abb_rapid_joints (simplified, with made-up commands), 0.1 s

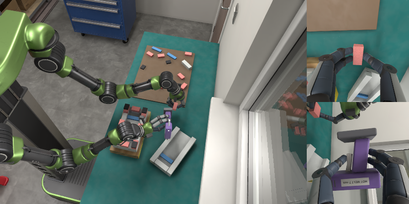R joints -33 17 99 3 -66 -4, 656 171 219, 80 60 0, -1 0 100, 47, tips 0 -35 146, 12 32 147, -12 28 147. L joints 16 29 84 15 -76 159, 678 361 88, 0 0 -100, 99 -12 0, 20, tips 0 19 145, 12 -19 146, -12 -18 146. Torso joints 577. Base. Camera 709 -402 1302, -12 53 -84, 97 23 1
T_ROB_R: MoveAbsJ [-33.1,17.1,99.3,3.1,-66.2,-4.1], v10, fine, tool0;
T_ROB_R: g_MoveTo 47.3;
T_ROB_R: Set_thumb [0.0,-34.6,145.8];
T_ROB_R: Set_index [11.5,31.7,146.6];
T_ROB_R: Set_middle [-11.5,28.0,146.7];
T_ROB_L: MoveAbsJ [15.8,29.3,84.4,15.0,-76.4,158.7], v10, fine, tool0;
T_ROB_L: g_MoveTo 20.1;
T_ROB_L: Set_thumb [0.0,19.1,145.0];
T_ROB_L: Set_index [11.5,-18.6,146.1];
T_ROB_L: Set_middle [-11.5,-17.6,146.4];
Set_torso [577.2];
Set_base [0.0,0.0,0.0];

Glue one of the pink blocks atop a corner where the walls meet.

T_ROB_R: MoveAbsJ [-33.2,17.0,99.0,3.1,-65.8,-4.1], v20, fine, tool0;
T_ROB_R: g_MoveTo 32.4;
T_ROB_R: Set_thumb [0.0,-28.6,145.1];
T_ROB_R: Set_index [11.5,28.8,146.1];
T_ROB_R: Set_middle [-11.5,26.0,146.7];
T_ROB_L: MoveAbsJ [15.1,29.3,84.2,14.3,-75.6,159.7], v80, fine, tool0;
T_ROB_L: g_MoveTo 5.2;
T_ROB_L: Set_thumb [0.0,16.9,144.5];
T_ROB_L: Set_index [11.5,-16.9,145.8];
T_ROB_L: Set_middle [-11.5,-15.1,145.1];
Set_base [0.1,0.0,0.0];
